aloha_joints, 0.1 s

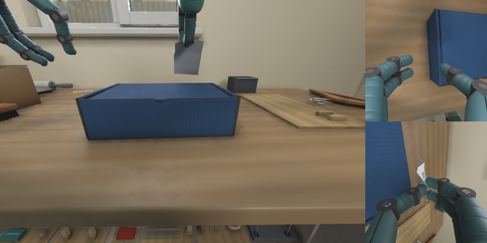R joints 113 44 -60 115 -137 100 -97, 589 -11 948, 77 4 -63, 63 3 77, 0, tips 0 -6 145, 12 7 146, -12 6 146. L joints 69 87 -14 125 -89 83 -34, 493 250 916, 38 -25 -89, -5 -97 25, 40, tips 0 29 145, 12 -28 146, -12 -28 146. Torso joints 335. Base. Head 0 22. Camera 182 0 893, 93 0 -38, 0 -100 0
[1.198, 1.525, -0.243, 2.187, -1.552, 1.452, -0.585, 0.32, 0.000, 0.029, 0.145, 0.012, -0.028, 0.146, -0.012, -0.028, 0.146, 1.971, 0.766, -1.056, 2.011, -2.395, 1.748, -1.692, 0.00, 0.000, -0.006, 0.145, 0.012, 0.007, 0.146, -0.012, 0.006, 0.146, 0.335, 0.000, 0.000, 0.000, 0.000, 0.385]

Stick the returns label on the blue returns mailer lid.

[1.196, 1.524, -0.243, 2.188, -1.553, 1.450, -0.585, 0.32, 0.000, 0.029, 0.145, 0.012, -0.028, 0.147, -0.012, -0.028, 0.146, 2.099, 0.698, -1.180, 2.014, -2.297, 1.762, -1.537, 0.00, 0.000, -0.002, 0.143, 0.012, 0.001, 0.144, -0.012, 0.002, 0.144, 0.336, 0.000, 0.000, 0.000, 0.000, 0.386]
